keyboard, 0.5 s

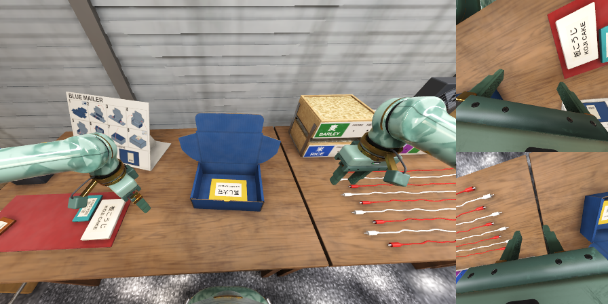R 334 370 246, 0 100 2, -100 0 -2, 44. L -295 445 228, 1 100 0, -83 1 56, 110. Base. Head 0 46. Camera 567, 0 72 69, 100 0 0

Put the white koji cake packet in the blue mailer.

L> a77 f21 s24 q20
